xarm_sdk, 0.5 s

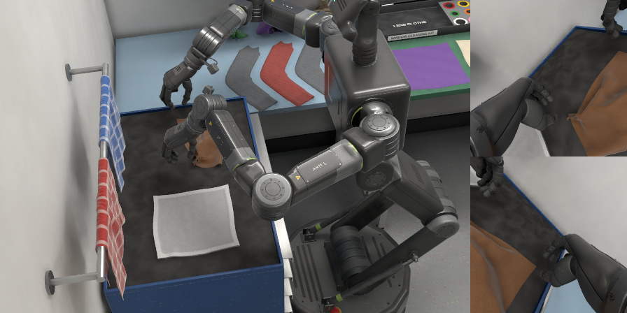R 533 -190 1027, 10 3 -99, 96 25 10, 25, tips 15 27 124, 23 67 125, 7 67 125, -10 40 66, -22 39 59. L 535 41 1027, -2 0 -100, -98 21 2, 25, tips 15 -27 124, 21 -67 126, 4 -67 126, -13 -68 122, -27 -69 109. Base. Camera 474 1300 2286, -5 -70 -72, -99 13 -6
right.set_servo_cartesian([533.2, -190.2, 1027.0, 174.0, -0.2, 104.7])
right.set_gripper_position(219)
right.move_thumb(14.7, 26.9, 124.2)
right.move_index(23.4, 66.5, 125.1)
right.move_middle(6.5, 66.7, 124.8)
right.move_ring(-9.7, 40.4, 65.6)
right.move_little(-21.6, 39.1, 59.2)
left.set_servo_cartesian([535.1, 41.4, 1027.1, 178.6, -0.1, -102.4])
left.set_gripper_position(222)
left.move_thumb(15.0, -27.0, 124.5)
left.move_index(21.1, -67.0, 125.7)
left.move_middle(4.2, -67.1, 125.7)
left.move_ring(-12.7, -67.6, 121.8)
left.move_little(-27.2, -68.9, 109.3)
base.move(0.0, 0.0, 0.0)

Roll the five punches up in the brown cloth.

right.set_servo_cartesian([531.2, -190.4, 1028.1, 174.8, -0.2, 104.8])
right.set_gripper_position(235)
right.move_thumb(14.7, 25.9, 125.2)
right.move_index(23.4, 68.5, 126.1)
right.move_middle(6.5, 67.7, 125.8)
right.move_ring(-9.7, 40.4, 65.7)
right.move_little(-21.1, 39.4, 58.4)
left.set_servo_cartesian([537.1, 43.0, 1028.2, 178.6, 0.0, -102.4])
left.set_gripper_position(225)
left.move_thumb(15.0, -26.8, 124.8)
left.move_index(21.1, -67.1, 125.8)
left.move_middle(4.2, -67.0, 125.7)
left.move_ring(-12.7, -67.7, 121.8)
left.move_little(-27.6, -69.2, 109.4)
